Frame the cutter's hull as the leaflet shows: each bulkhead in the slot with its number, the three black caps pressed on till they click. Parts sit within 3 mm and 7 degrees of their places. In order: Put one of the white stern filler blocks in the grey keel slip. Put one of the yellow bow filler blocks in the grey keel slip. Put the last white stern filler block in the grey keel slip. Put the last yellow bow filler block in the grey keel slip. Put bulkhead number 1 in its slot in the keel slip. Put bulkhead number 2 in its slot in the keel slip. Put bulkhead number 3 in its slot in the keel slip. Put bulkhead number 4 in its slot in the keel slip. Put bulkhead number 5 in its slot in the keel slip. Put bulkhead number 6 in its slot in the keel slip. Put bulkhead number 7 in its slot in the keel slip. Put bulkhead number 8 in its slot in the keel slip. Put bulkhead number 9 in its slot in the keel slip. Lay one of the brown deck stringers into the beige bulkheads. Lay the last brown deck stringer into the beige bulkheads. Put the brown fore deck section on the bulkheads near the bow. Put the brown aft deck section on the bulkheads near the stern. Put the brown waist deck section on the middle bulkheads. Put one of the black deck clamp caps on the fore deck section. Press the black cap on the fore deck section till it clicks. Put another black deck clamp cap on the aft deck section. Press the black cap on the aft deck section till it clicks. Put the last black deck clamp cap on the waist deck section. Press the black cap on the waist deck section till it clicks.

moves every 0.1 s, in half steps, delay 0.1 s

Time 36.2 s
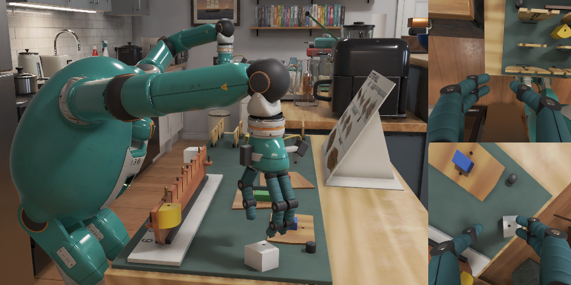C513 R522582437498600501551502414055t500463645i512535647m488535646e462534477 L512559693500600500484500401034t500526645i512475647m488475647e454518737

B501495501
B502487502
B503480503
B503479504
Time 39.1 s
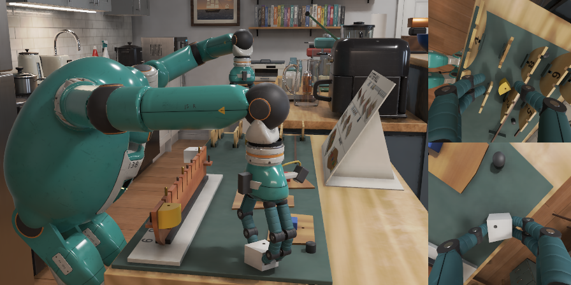C513 R521591429498600499551500414034t500475645i512526646m488526646e456537464 L527569655500600500596500527049t500534645i512467647m488467647e485524716

R500482500t500512497m500490498 L523516458500414500500t500502500
R498468507500494500500 L523518458500416500500t500502500
R494458534500476500500 L520532464500426500500
R488456565500456500500 L516548471500440500500t500501500
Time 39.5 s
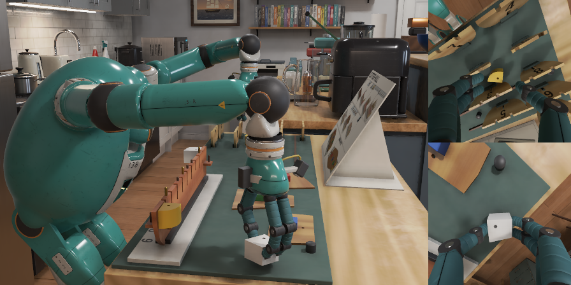C513 R521587430498600500553500415033t500475645i512526646m488526646e456536464 L532573646499600500561500579054t500536645i512465647m488465647e494526710

R483462589500442500500 L509548483500464500500
R480470600500436500500 L503536494500486500500e504504496
R480476603501434501500e462478492 L500520500
R481476604501434501500
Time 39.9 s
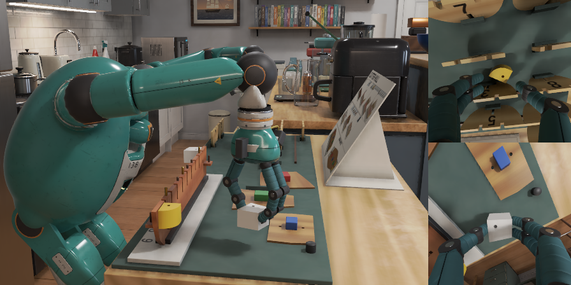C513 R518579447499600498581500442033t500475645i512526646m488526646e446532460 L534583642499600500536500593055t500537645i512465647m488465647e498529707

R481476604503434500500
R480478606501432501500
R480478603501432501500
R481476604501432501500
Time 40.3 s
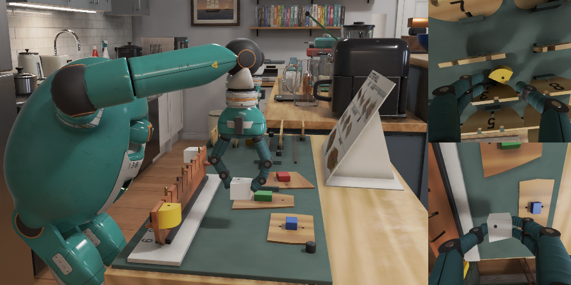C513 R514574470499600498599501489033t500475645i512526646m488526646e442528460 L534583642499600500536500593055t500537645i512465647m488465647e498529707

R481476604501434501500
R481476604501434501500
R481478602501434501500
R483478603501434501500e541494516
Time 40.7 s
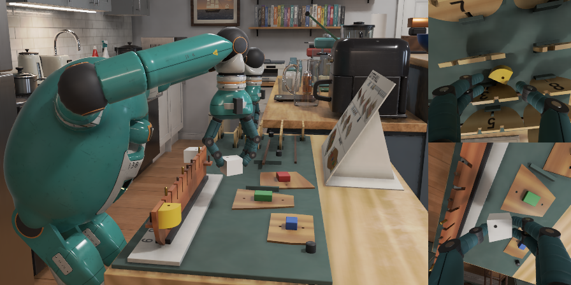C513 R510569492499600498592501539033t500475645i512526646m488526646e446528461 L534583642499600500536500593055t500537645i512465647m488465647e498529707

R481476604501434501500
R480476603501434501500
R481478599501436501500e553490529
R484480590501442501500e549478533
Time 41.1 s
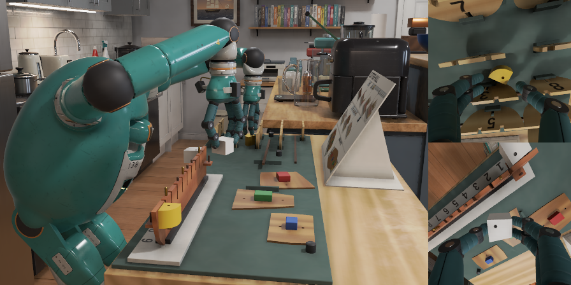C513 R506564515499600498562502579033t500475645i512526646m488526646e457527466 L534583642499600500536500593055t500537645i512465647m488465647e498529707

R486486569500456500500
R491492548500470500500e525486520
R494502534501478501500e512484513
R495510527501482501500
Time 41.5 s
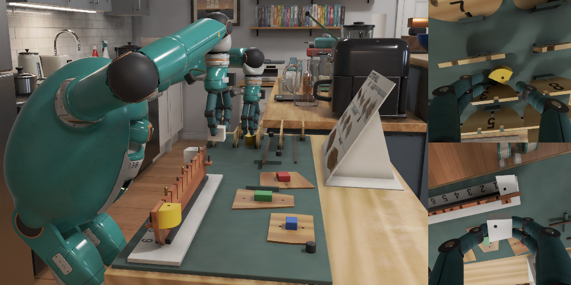C513 R503561531500600498531502595033t500475645i512526646m488526646e465523472 L534583642499600500536500593055t500537645i512465647m488465647e498529707

R495514524501484501500
R497518520500488500500
R498524516500490500500
R498528510500494500500
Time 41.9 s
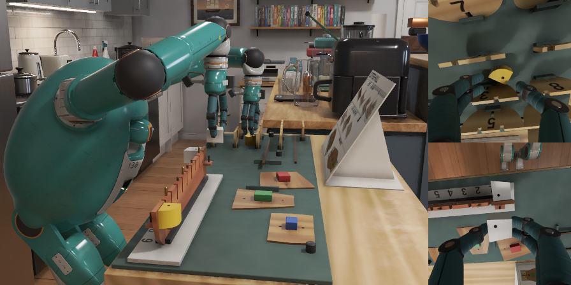C513 R502564536499600498519502598033t500475645i512526646m488526646e468523474 L534583642499600500536500593055t500537645i512465647m488465647e498529707

R500520506
hold
hold
hold
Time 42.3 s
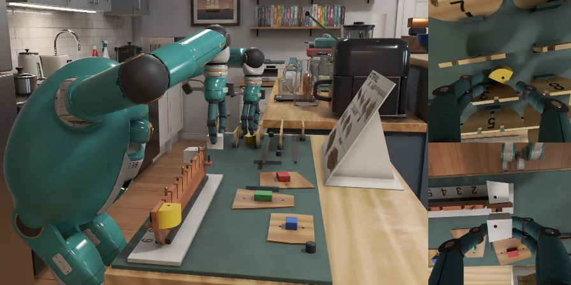C513 R502568538499600498516502599033t500475645i512526646m488526646e469525474 L534583642499600500536500593055t500537645i512465647m488465647e498529707

R496506499501498499500
R492514500503498497500
R490516501
R490512501
R494510500
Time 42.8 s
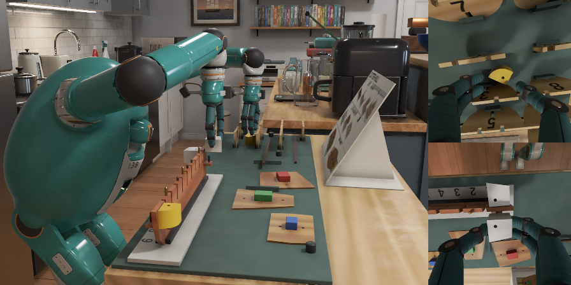C513 R501570538500600500516500599033t500475645i512526646m488526646e468526473 L534583642499600500536500593055t500537645i512465647m488465647e498529707

R499508501
R500508500
R500508500
R500510500
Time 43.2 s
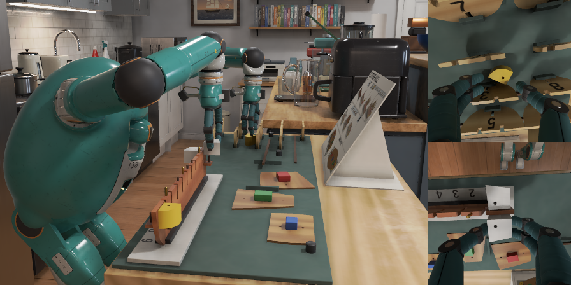C513 R500572538500600500516500599033t500475645i512526646m488526646e468527472 L534583642499600500536500593055t500537645i512465647m488465647e498529707

R500512500
R500514500
R500518500
R500516500
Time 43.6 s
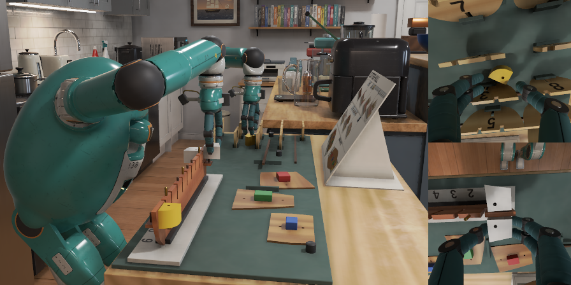C513 R500574538500600500516500599033t500475645i512526646m488526646e468528472 L534583642499600500536500593055t500537645i512465647m488465647e498529707

R500514500
hold
hold
hold
